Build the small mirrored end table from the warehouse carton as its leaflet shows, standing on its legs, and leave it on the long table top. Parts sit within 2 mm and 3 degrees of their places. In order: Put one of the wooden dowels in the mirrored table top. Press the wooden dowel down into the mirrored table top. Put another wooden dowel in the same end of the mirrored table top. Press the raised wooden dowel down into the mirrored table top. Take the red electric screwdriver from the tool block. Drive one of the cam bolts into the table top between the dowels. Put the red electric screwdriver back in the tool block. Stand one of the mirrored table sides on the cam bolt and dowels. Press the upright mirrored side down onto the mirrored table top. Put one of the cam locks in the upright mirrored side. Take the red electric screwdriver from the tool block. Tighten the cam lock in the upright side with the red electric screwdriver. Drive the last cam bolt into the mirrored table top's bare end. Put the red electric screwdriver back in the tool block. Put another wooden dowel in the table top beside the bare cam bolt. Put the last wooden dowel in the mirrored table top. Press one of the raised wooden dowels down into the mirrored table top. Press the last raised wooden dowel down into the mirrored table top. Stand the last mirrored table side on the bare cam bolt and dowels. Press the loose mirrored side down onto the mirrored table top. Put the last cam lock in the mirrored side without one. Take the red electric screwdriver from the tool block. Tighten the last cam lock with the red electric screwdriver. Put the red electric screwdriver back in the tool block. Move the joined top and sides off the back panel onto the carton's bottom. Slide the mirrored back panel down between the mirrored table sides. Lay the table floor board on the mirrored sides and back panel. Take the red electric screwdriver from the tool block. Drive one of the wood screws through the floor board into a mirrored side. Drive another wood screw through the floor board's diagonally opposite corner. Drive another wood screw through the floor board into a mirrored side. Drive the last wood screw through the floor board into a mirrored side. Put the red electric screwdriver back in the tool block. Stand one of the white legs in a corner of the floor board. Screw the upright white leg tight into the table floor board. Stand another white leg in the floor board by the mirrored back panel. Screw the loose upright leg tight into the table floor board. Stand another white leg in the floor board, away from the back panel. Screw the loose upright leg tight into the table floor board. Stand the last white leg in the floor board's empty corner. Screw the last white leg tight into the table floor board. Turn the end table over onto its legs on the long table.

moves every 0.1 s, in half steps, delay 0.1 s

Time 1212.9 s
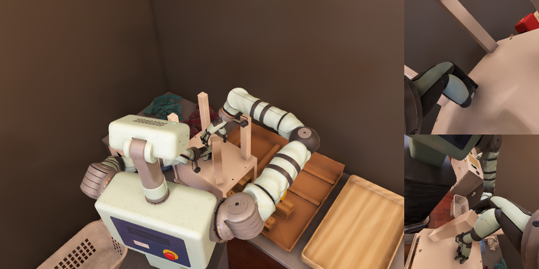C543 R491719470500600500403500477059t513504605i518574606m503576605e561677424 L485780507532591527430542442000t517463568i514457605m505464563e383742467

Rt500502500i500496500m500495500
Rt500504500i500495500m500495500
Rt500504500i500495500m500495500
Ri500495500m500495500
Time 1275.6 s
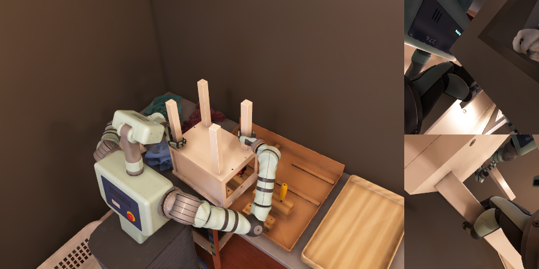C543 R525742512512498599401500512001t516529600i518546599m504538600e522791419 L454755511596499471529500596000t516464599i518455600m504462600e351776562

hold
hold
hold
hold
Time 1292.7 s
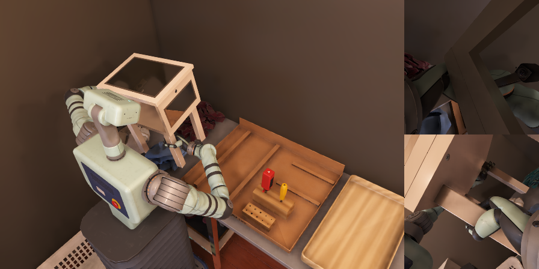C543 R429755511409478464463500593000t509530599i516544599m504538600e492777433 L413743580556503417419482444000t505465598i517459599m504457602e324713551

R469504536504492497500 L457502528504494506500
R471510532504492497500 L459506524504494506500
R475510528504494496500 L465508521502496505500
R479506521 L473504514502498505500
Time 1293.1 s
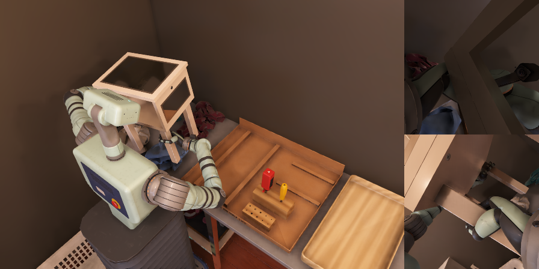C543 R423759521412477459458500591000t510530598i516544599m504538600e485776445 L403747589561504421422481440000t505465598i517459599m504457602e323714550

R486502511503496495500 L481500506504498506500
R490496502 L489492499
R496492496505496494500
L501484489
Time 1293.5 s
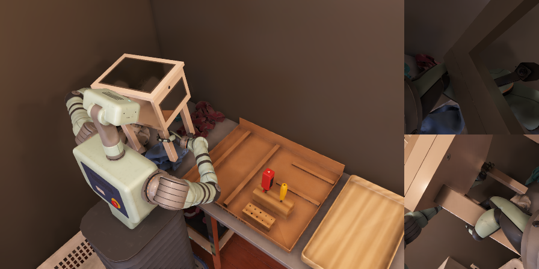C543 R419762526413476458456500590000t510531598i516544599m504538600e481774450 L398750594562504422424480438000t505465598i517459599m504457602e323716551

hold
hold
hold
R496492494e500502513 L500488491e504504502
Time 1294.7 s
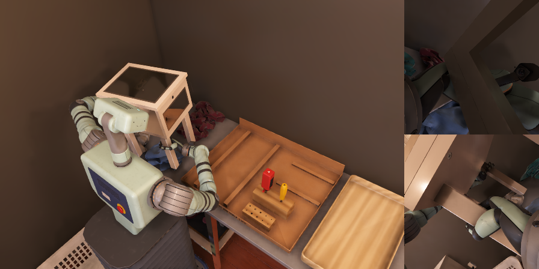C543 R420777526413476458457500590000t510531598i516544599m504538600e478792450 L398766594563504422424479438000t505465598i517459599m504457602e323731552

R497522492e508538515 L499518488e500534504
R497512492e512536517 L499508488e498528504
R497496492505496494500e512522517 L501490489504502502500e499520502
Re505502516 Le501508503
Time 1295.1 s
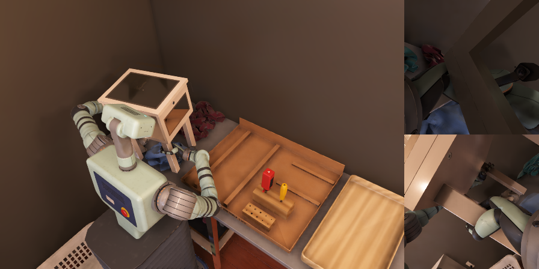C543 R419785526412476458457500590000t510531598i516544599m504538600e480803450 L398773594563504422424479438000t505465598i517459599m504457602e322739552

hold
R496488489
hold
hold
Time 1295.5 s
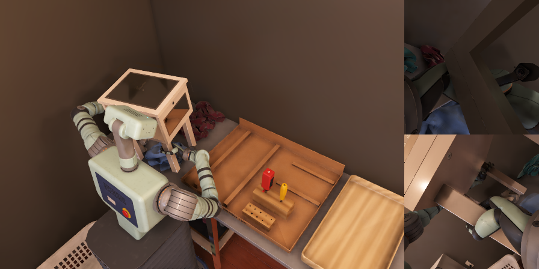C543 R419784526412477458456500590000t510531598i516544599m504538600e480804450 L398772593562504422424480438000t505465598i517459599m504457602e321740551

hold
hold
hold
hold
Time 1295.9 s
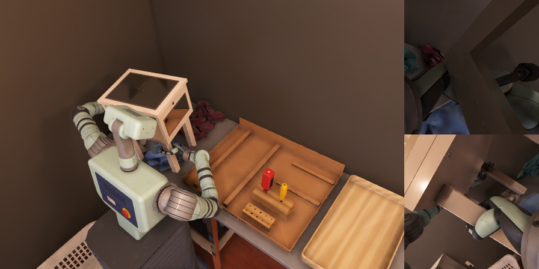C543 R419785526412477458456500590000t510531598i516544599m504538600e480804450 L398773594562504422424480438000t505465598i517459599m504457602e321740552

hold
hold
hold
hold
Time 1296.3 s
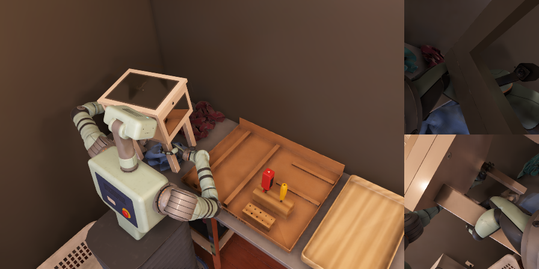C543 R419785526412477458456500590000t510531598i516544599m504538600e480804450 L398773593562504422424480438000t505465598i517459599m504457602e321740552

hold
R497488492
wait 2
R496492494 L500488491
R497498496 L501494494
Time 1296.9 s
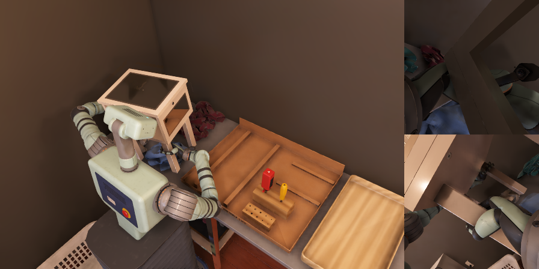C543 R419785526412477458457500590000t510531598i516544599m504538600e480804450 L398773593562504422424480438000t505465598i517459599m504457602e321740552

R496504498 L500500496
R496506498 L501504498
R497506496 L500504496
R498506495 L501500494
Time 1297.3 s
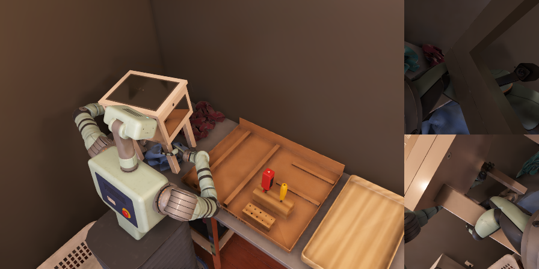C543 R419788527413476458456500590000t510531598i516544599m504538600e479804451 L398776595562504422424480438000t505465598i517459599m504457602e322742552

R499502493 L502498492
R499500493 L503496490
R501498494 L504494491
R503498495 L505494494
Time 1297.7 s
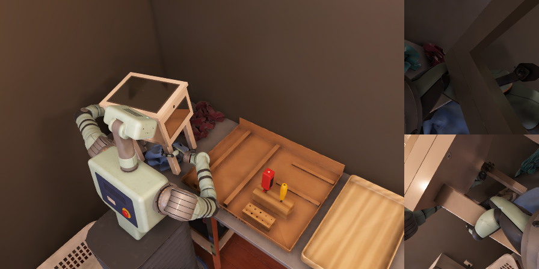C543 R419791528413476458456500590000t510531598i516544599m504538600e478804451 L398779595562504422424480438000t505465598i517459599m504457602e323745553

R504496496 L507494495
R504496496 L509494495
R504496496 L509492495
R506496496 L507492495
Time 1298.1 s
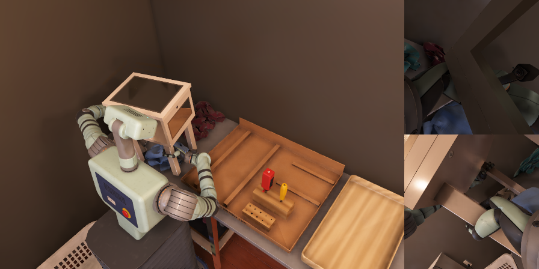C543 R421793528413476458456500590000t510531598i516544599m504538600e478804452 L400781596562504422424479438000t506465598i517459599m504458602e325746554

R506494496 L507492495
R504494496 L507494495
R504494496 L507494495
R504492496 L507494495
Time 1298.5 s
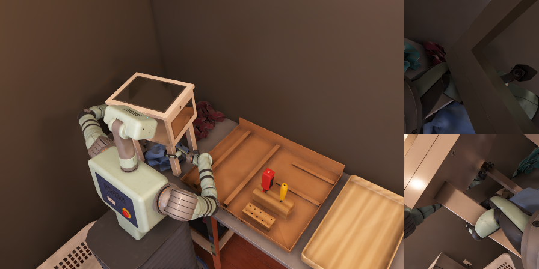C543 R422794529413476457456500590000t511532598i517544599m504538600e478804452 L401783597562505422424479438000t506465598i517459599m504458602e326748554

L507494495
R499490493 L505492494
R497490492507498495500 L504490493
hold
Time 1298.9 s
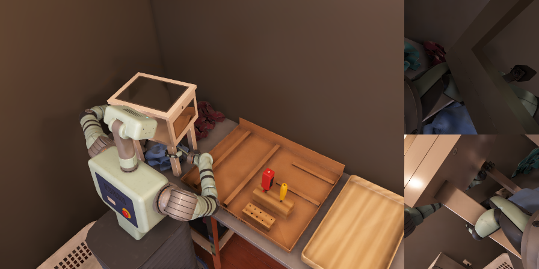C543 R423795529413476458456500590000t511532598i517544599m504538600e478803453 L402783597562505422424478438000t507465598i517459599m504458602e327749555

hold
Rt508534480
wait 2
R498490495504502496500 L501492494
R498492495504506496500 L501496494
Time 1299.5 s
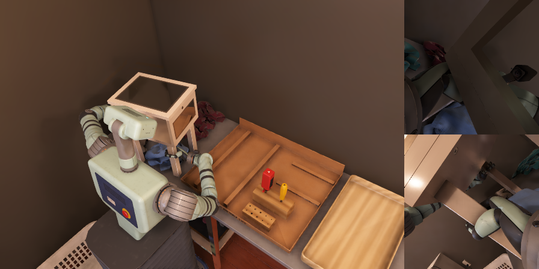C543 R423795529412477458457500590000t512533598i517544599m504538600e478803453 L402783597562505422424478438000t507465598i517459599m504458602e327749555

R498494495504508496500 L501498494
R498496495504508496500 L500498496
Rt506530482m501492495 L500498496
R499496493504500496500t505528483i500483492
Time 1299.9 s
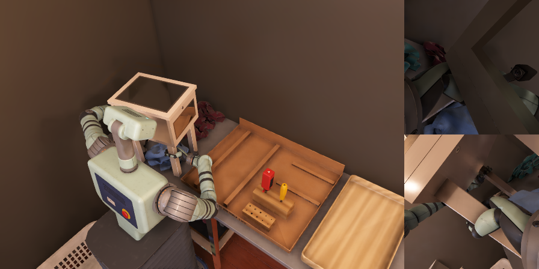C543 R423795530409477465464500593000t514537596i517545599m504538600e477805450 L402784597562506422424479438000t508465598i517459599m504459602e328749555

L500498496
Rt504526484i500482491
R500490496500500500500 L500488496500500500500
hold
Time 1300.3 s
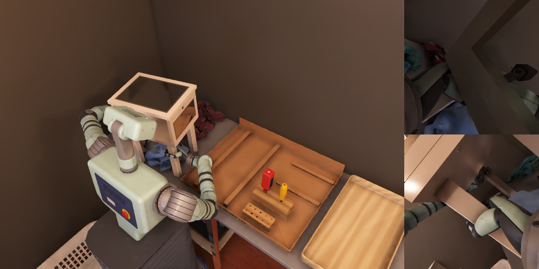C543 R423795530409477465464500593000t514538596i517545600m504537599e477805450 L402784597562507422424479438000t508465598i517459599m504459602e328749556

Rt504526486i500481490
hold
R498488495500500500500 L501486494500500500500
hold
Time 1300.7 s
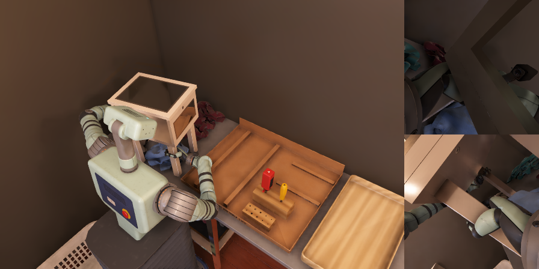C543 R423795530409475467465500594000t513537596i517545599m504537599e476806449 L403784597562506422425478438000t508465598i517459599m504459602e328749555

hold
L499488493
R499488493500500500500t504526485 L499486493500500500500t512467477m501512493
Rt504525485i501482491 Li499518490
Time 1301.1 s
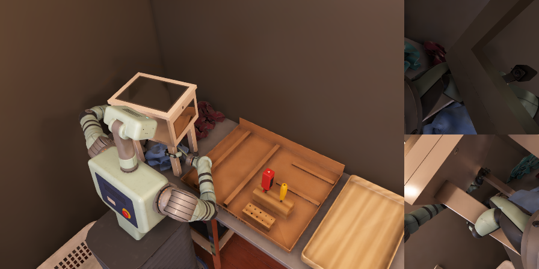C543 R423795530410472468466501594000t513538596i517544599m504537599e476806448 L403783597563505422425478438000t507465598i517459599m504459602e327749555

Ri500482490 Lm501511493
Rt504523485i501483491
Rt504523486i501482490 Li499517490
R499496493t502512494i501491496m501496498 L499494493t507481489i499510495m500506497
Rt500499500i501501501m500499500 Lt501500499i500501500m500499501
Rt499497499i500503501m500501500 Lt500503499i500499501m500498501
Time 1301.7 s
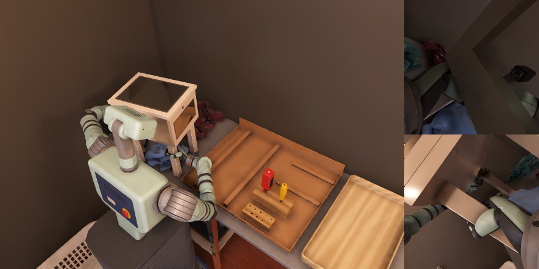C543 R423794530410471468466501594000t513537596i518544599m503537599e475807448 L403783597563504422425478438000t507466598i518460598m502458602e327749555

Rt499497500i499504501m500502500 Li499498501m500497501
Rt499498500m500502500 Lt501501500i500498500m500497500
Rt499497501i499502500m500503500 Lt501501500i500498500
Rt499486506i499513504m499517503 Lt503512505i500485504m500485501
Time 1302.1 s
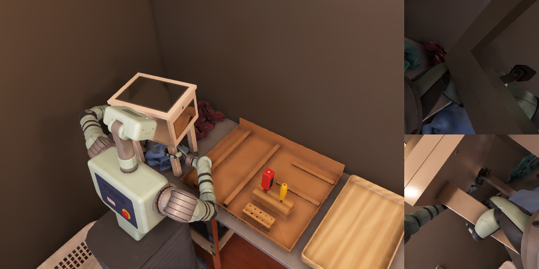C543 R423794530410472467466500594000t512533596i517549601m503540600e476806449 L402783597563505422425478438002t507470598i518456600m503454603e328749555

Rt500475508i499525505m500529504 Lt505522506i500473505m500479502
Rt502471507i500534503m501534504 Lt505525505i500469504m500477502
Rt501475503i501526500m501526502 L502496496t503522503i500475502m501479501
Rt501482501i501515499m501517501 Lt502517501i500484501m501482500
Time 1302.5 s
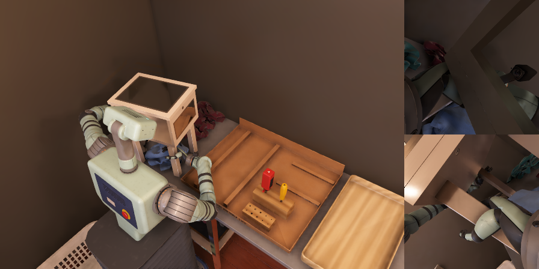C543 R423794530409473467466501594054t512508604i516579606m503571605e476806449 L402783597563505422425478438049t511491604i518427605m503432605e328749555

Rt500491500i501504499 Li500492500
Ri501499500 Li500499500
Ri500496501 Li500502500
Li500499499m500499500
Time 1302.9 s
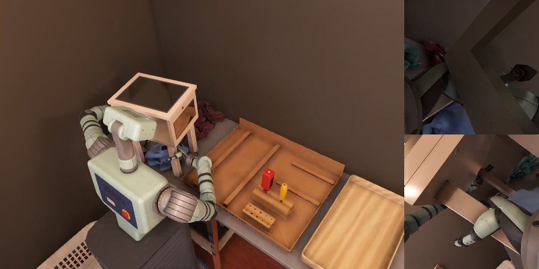C543 R423794530409473467466501594076t512496604i518585605m504583605e476806449 L403783597563505422425478438073t513505604i518420607m504418605e328749555

hold
Ri500499500
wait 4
R502496496 L502494496503502499500
R503496495 L503494495
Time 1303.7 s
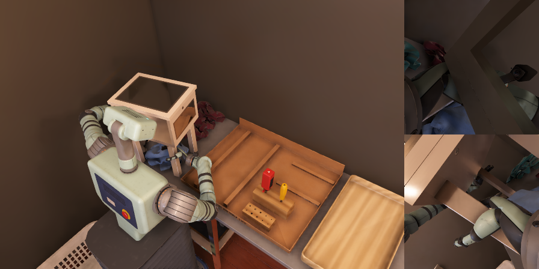C543 R423794530409473467466501594075t512496604i517583605m504583605e476806449 L403783597562505422425478438073t513505604i518420607m503417605e328749555

L503496495503500499500
hold
hold
R504502497501500498500 L497502501501500498500
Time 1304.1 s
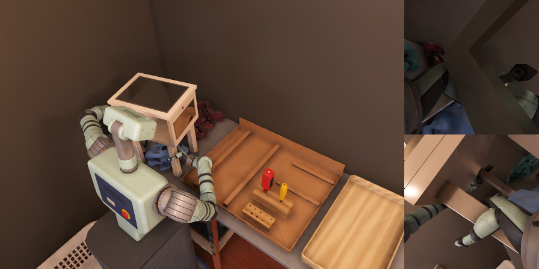C543 R423794530409473467466501594075t512496604i517583605m504583605e476806448 L403783596562506422424479438073t513505604i518420607m503417605e328749555

R509508500503500495500 L494510508502500496500
R520504505504500491500 L488510514503498495500
R530498508506500487500 L484504519504496491500
R540496509508504484500 L474502525506494487500
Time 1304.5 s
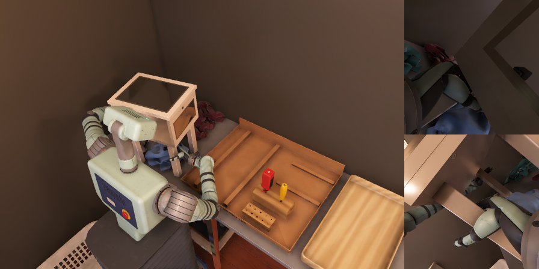C543 R426796531408478467466500594075t512496604i517583605m504583605e478805449 L401785599563505423424483437073t513505604i518420607m503417605e330752556

R551494510507510481500 L465504530507488486500
R561492508506518483500 L458502531509482487500
R569488501506524483500 L450500529509476487500
R577484489503530486500 L438498525507468490500
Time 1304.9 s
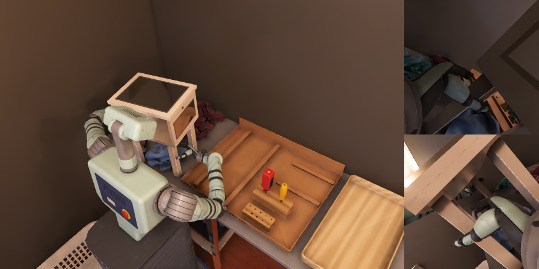C543 R438796533403492476476500597075t512496604i517583605m504583605e485803449 L393787607571503430430494429073t513505604i518420607m503417605e331757556

R580480479503536490500 L429494518504462493500
R579474468503536495500 L423490507503460495500
R573468456501536498500 L421488497502460496500
R569462447500536500500 L418484486501462498500
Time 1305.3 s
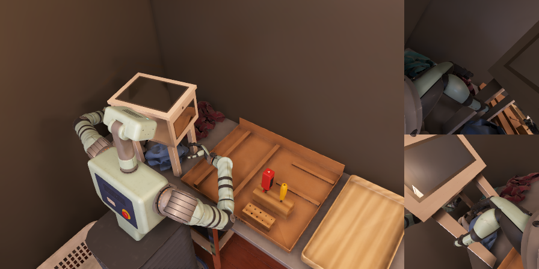C543 R455792529400500502502499600075t512496604i517583605m504583605e494805435 L377786612588501453453500412073t513505604i517420607m503417605e320754549

R562460442500532500500 L419480475500464500500
R557460443502530501500 L419478469500466500500
R553464448501528503500 L418478468501468498500
R540472460501522503500 L421480470501470498500
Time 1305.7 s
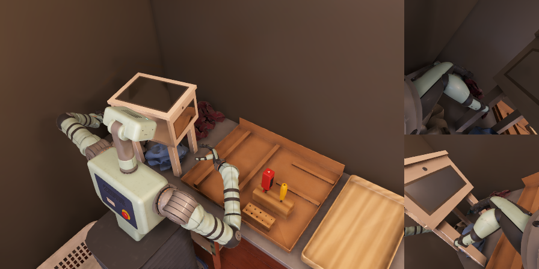C543 R469783518404501527527499596075t512496604i517583605m504583605e499805415 L359783607598501479479500402073t513505604i517420607m503417605e308739540

R526482475501514503500 L428482473499472497500
R512490488 L445484480499480497500
L465488485501488498500
R499498497500500500500 L482492491501494498500
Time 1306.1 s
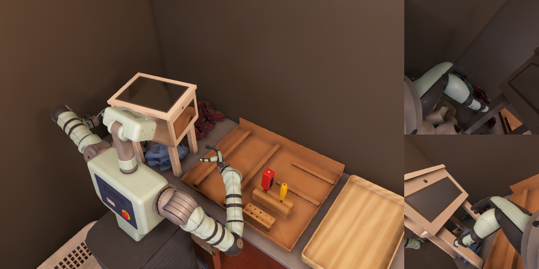C543 R474780514407500536536499593075t512496604i517583605m504583605e500804407 L346780603600501498498500400073t513505604i517420607m503417605e309725538

hold
hold
hold
hold
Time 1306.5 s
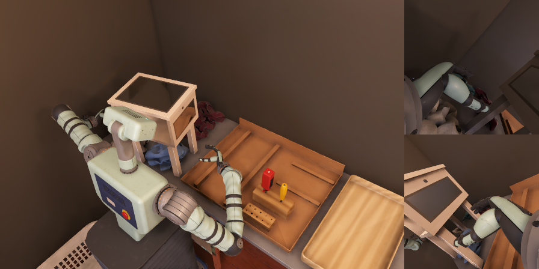C543 R474780514407500536536499593075t512496604i517583605m504583605e500804406 L344779603600500499499501400073t513505604i517420607m503417605e310724538

hold
hold
hold
hold
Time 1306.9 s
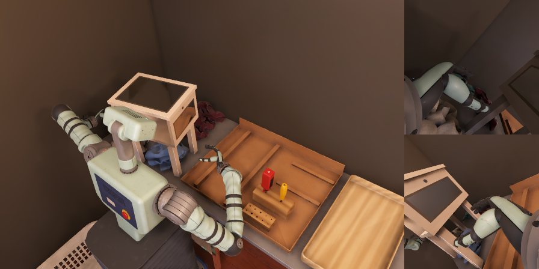C543 R474781514407500536536499593075t512496604i517583605m504583605e500804407 L344779603600500499499501400073t513505604i517420607m503417605e310724538

hold
hold
hold
hold
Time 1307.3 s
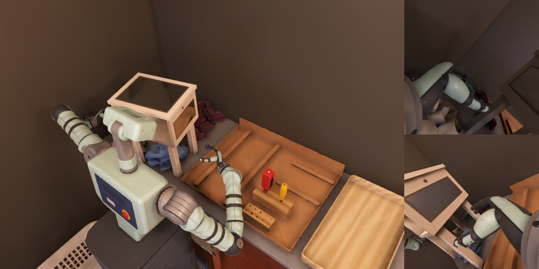C543 R474781514407500536536499593075t512496604i517583605m504583605e500804407 L344779603600500499499501400073t513505604i517420607m503417605e310724538

done
